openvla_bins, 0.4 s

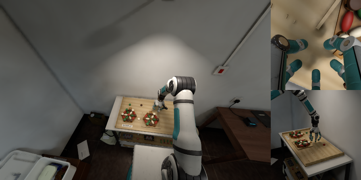R 253 205 1023, 0 71 71, -91 -29 29, 58, tips 0 -37 147, 34 -11 147, 22 30 147, -21 30 147, -35 -11 147. Base. Camera 954, 0 -70 -71

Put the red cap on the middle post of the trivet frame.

164 100 163 129 144 145 94 128 128 128 128 128 128 128 128 128 128 128 128 128 128 128 128 128 128
